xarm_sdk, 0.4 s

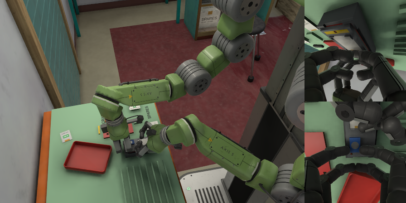R 456 -78 866, -11 0 -99, -5 100 0, 14, tips 18 -16 131, 18 15 130, -18 7 131, -18 -6 131. L 399 -65 877, 55 -42 -72, 40 89 -21, 0, tips 0 0 146, 18 -11 108, -18 -11 109, -18 11 109. Base. Camera 434 463 1664, -11 -67 -73, -98 18 -2
right.set_servo_cartesian([455.6, -78.1, 865.7, 179.9, -6.1, -177.3])
right.set_gripper_position(97)
right.move_thumb(18.3, -15.8, 130.7)
right.move_index(18.4, 14.5, 130.4)
right.move_middle(-18.4, 6.9, 131.0)
right.move_ring(-18.4, -6.4, 131.2)
left.set_servo_cartesian([399.2, -65.0, 877.4, -163.8, 41.3, 166.9])
left.set_gripper_position(0)
left.move_thumb(-0.4, -0.5, 146.3)
left.move_index(18.4, -11.2, 108.0)
left.move_middle(-18.4, -11.3, 108.6)
left.move_ring(-18.4, 11.3, 108.5)
base.move(0.0, 0.0, 0.0)

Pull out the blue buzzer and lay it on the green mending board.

right.set_servo_cartesian([455.8, -78.8, 866.6, 179.9, -6.1, -177.3])
right.set_gripper_position(0)
right.move_thumb(18.3, 1.5, 121.7)
right.move_index(18.4, -7.6, 116.8)
right.move_middle(-18.4, -12.3, 117.2)
right.move_ring(-18.4, 13.0, 116.6)
left.set_servo_cartesian([398.0, -64.4, 866.4, -164.2, 40.2, 166.6])
left.set_gripper_position(8)
left.move_thumb(3.7, 6.6, 151.3)
left.move_index(18.4, -11.1, 107.9)
left.move_middle(-18.4, -11.4, 108.5)
base.move(0.2, -0.2, 0.0)
